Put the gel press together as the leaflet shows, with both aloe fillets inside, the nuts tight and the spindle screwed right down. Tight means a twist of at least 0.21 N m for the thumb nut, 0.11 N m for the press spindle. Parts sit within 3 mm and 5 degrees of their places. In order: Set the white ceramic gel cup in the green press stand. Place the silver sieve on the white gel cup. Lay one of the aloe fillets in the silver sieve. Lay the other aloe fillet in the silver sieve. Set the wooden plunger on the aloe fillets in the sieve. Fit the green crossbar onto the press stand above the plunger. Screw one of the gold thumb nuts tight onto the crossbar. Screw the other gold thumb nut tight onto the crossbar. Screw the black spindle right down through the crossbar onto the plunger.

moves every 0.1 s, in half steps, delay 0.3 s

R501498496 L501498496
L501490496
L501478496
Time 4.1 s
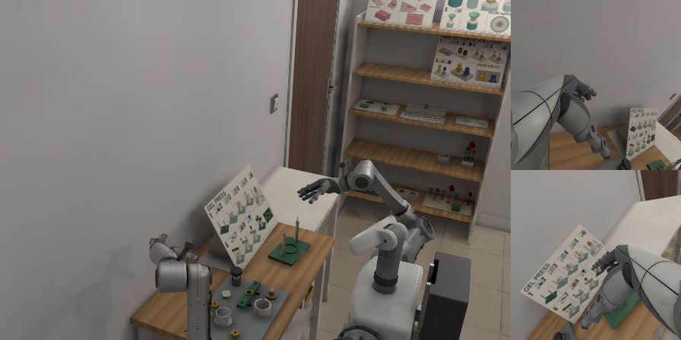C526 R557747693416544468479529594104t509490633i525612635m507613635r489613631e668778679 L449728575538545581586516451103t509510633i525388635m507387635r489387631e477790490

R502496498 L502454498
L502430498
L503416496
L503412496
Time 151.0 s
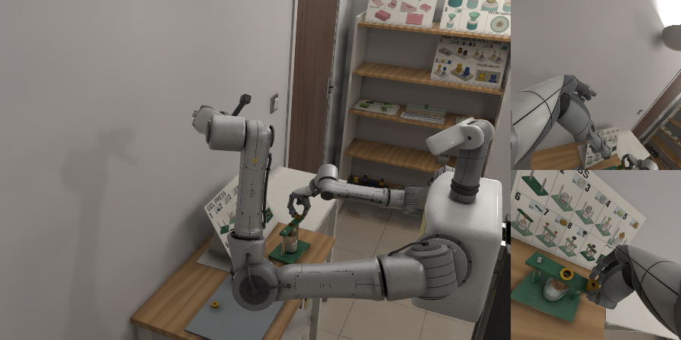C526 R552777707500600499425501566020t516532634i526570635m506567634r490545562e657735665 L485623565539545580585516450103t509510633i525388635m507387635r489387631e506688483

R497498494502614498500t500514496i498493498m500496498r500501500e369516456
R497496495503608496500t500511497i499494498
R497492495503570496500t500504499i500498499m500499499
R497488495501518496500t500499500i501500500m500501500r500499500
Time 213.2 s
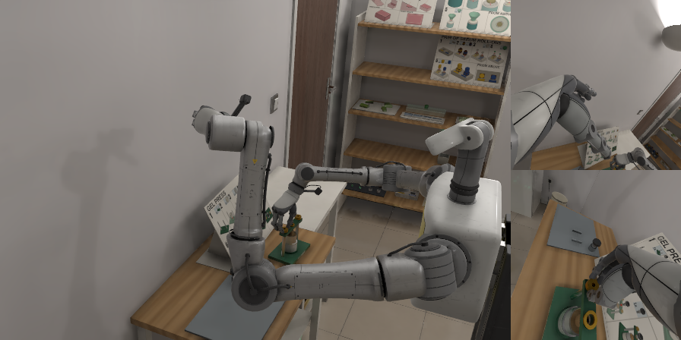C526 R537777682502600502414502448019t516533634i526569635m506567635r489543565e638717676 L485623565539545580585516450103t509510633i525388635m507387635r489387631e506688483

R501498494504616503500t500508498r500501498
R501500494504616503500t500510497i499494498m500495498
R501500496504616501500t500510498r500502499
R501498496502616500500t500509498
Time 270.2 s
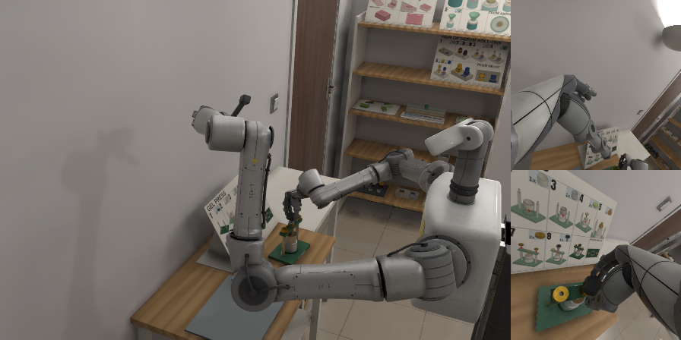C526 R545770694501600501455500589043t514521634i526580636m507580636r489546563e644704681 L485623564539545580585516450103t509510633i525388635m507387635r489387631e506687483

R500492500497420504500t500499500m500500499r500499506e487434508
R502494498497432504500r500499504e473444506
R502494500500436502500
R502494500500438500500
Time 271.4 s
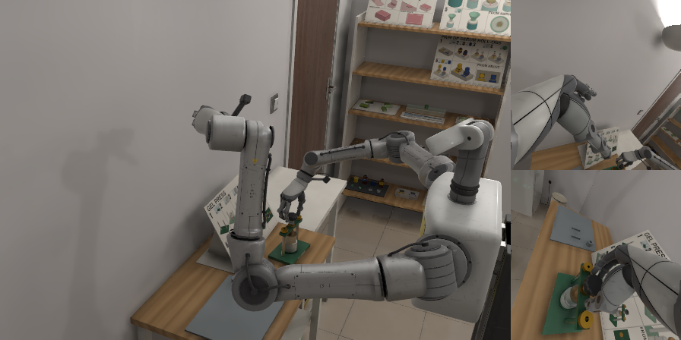C526 R545770695500600502426501432053t513516634i526586636m507585635r489543571e638690683 L486623565539545580585516450103t509510633i525388635m507387635r489387631e506688483

R501494492499410496500e369498441
R501492494501454496500
hold
R506496497
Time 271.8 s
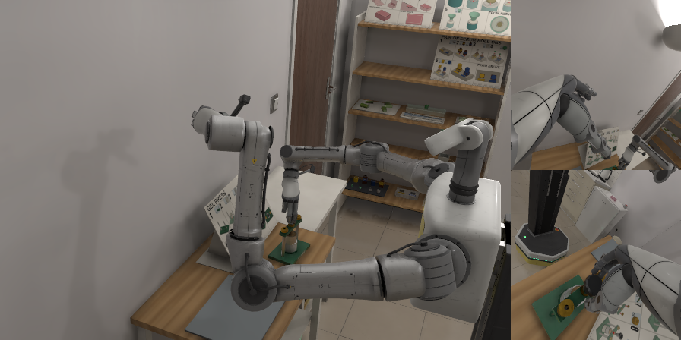C526 R545770694499600500500500400053t513516634i526586636m507585635r489543571e612696675 L485623565539545580585515450103t509510633i525388635m507387635r489387631e506687483

hold
hold
hold
hold
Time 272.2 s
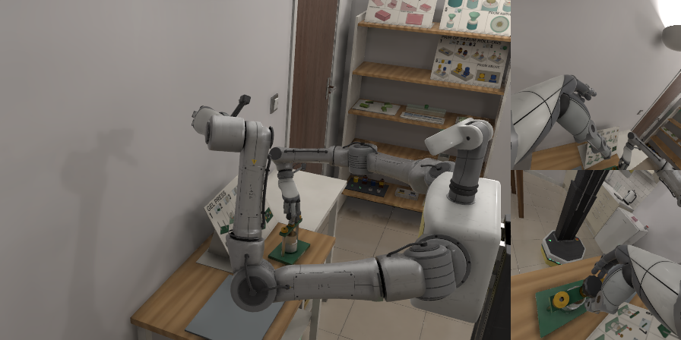C526 R544770694500600500521500402053t513516634i526586636m507585635r489543571e604696671 L485623564539545580585516450103t509510633i525388635m507387635r489387631e506687483

R501498494
R501498494
hold
hold
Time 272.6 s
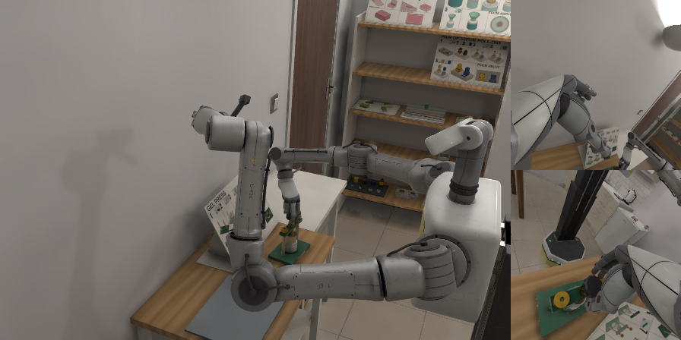C526 R544770694501600500520500402053t513516634i526586636m507585635r489543571e604696671 L485623565539545580585515450103t509510633i525388635m507387635r489387631e507687483

R503494496t500502500i500498500m500499501
Rt501505500i500495500m500496501
R505494497i500495500m500495500
R505496495500508502500t501505500i500494500m500494500
R505498497500546502500t500504499i499497499m500497499
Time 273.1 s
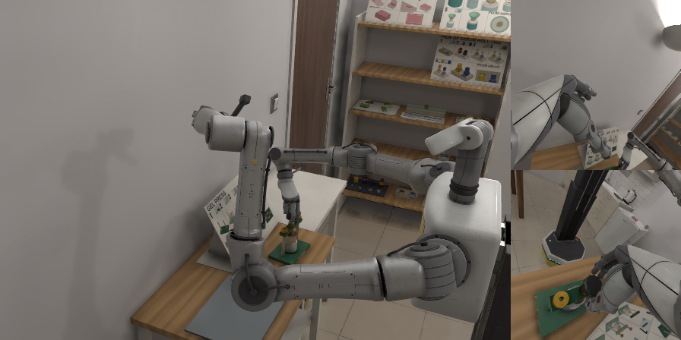C526 R544770694501600500520500402052t513517634i526585636m507585635r489543571e603696671 L485623565539545580585516450103t509510633i525388635m507387635r489387631e506687483

R504498499500588500500t501516497i499492499m500493498r500500498
R504496499500610500500t502525493i499489497m500490496r500500497e619488545
R505494497500616502500t502525494i499488498m500490497r500500497
R505494497499616504500t501522494r500500497
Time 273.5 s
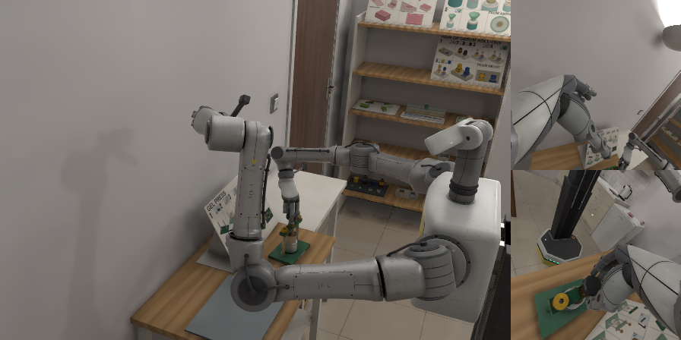C526 R544770694500600500507500400042t514521634i526579636m507579635r489543571e608696674 L485623564539545580585515450103t509510633i525388635m507387635r489387631e506687483

R505494495499612504500t501520496i499490498m500492498r500500497e600456522
R503494494499594504500t501516496i499492498m500493498r500500497
R503496494501574504500t500513498i499494499m500495499r500500497e537450507
R503496494502564502500t500510498i499495499m500497499r500501497
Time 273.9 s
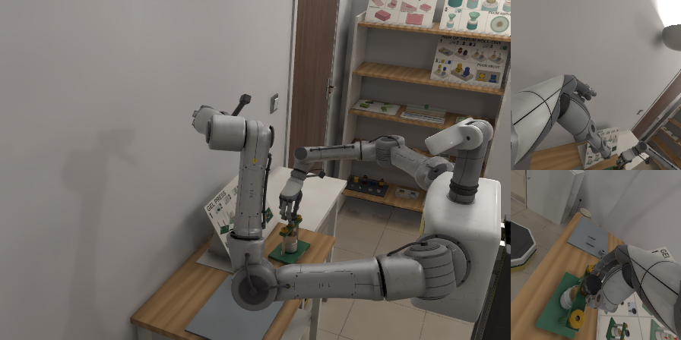C526 R544770695502600501433502426038t514524634i526578635m507577634r489543568e634691682 L485623565539545580585516450103t509510633i525388635m507387635r489387631e506687483

R503496494500562502500t500507498i499496499r500501497
R501496492500562502500t500506499m500497499r500501497e526520500
R501496490500562502500t500507499r500501498e535558497
R501496492501562504500t500512498i499494499m500495499e533576493
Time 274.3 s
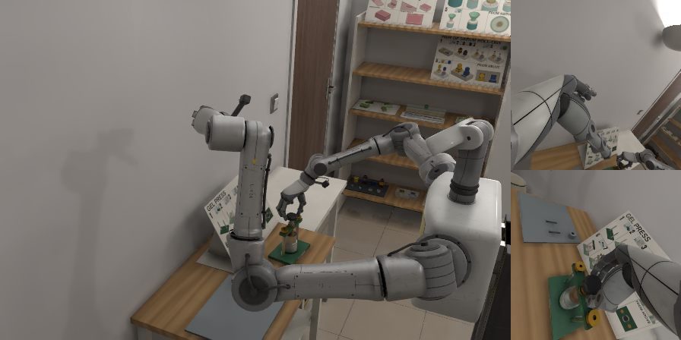C526 R545770695501600501403502476039t514523634i526579635m507578635r489544564e645680684 L485623565539545580585516450103t509510633i525388635m507387635r489387631e506688483

R501498492502574502500t501517497i499491499m500493498r500502499
R501496494502596502500t500517497m500492498
R499496494502610502500t500517496i499489498m500490497
R497498495502616500500t500514497m500491498
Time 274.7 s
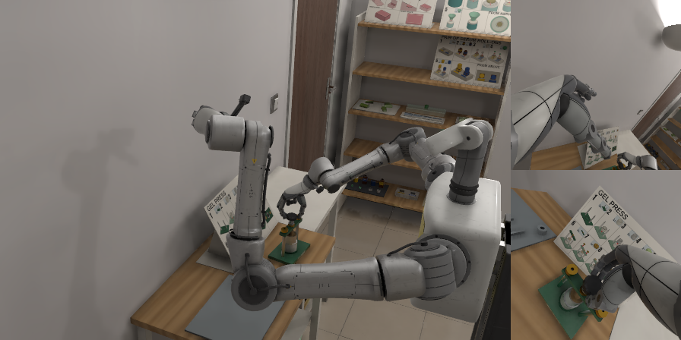C526 R545770694501600500402501521040t514523634i525579635m507578635r489545561e652688684 L485623565539545580585515450103t509510633i525388635m507387635r489387631e506687483

R497498495502616500500t500511498i499492499m500494499e416564480
R497496495502614498500t500509498i499495499m500496499
R499496494502584498500t500505499i500498499m500498499e416534480
R499496494502540498500t500501500i500501500m500501500
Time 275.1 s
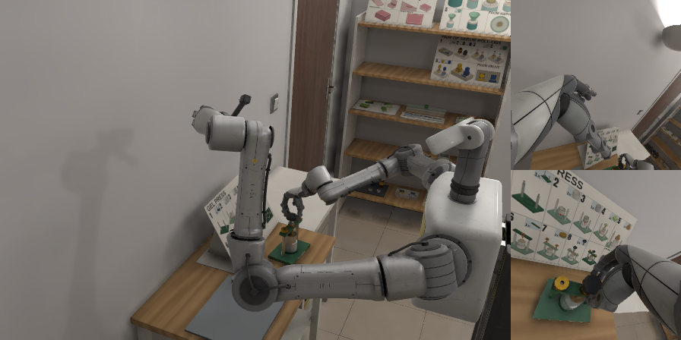C526 R545770694500600499442501582039t514523634i526578635m507578635r489547560e648703681 L485623564539545580585516450103t509510633i525388635m507387635r489387631e507687483

R499496496502482498500
R500496498502428498500t500499500i500501500m500501500
R502496498502396500500i500501500e572448522
R504496499500384500500t500499500i500502500m500501500
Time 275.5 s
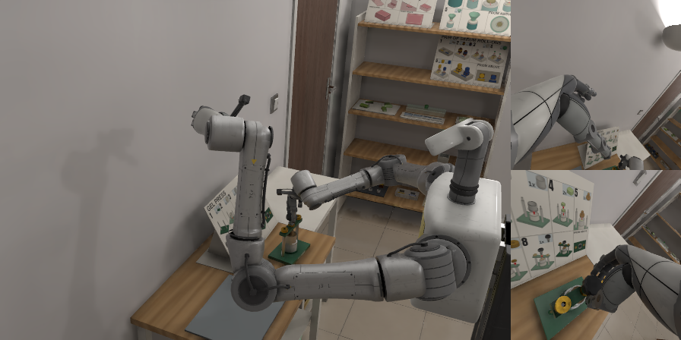C526 R545770694499600499497501600041t514522634i526579635m507578635r489547560e635710678 L485623565539545580585515450103t509510633i525388635m507387635r489387631e506688483

R502496498500382502500t499495500i500505500m500505500r500499501
R503498496498384502500m500506500r500498505
R500496498498398502500r500499506e507428511
R500492500497420504500t500499500m500501500r500499506
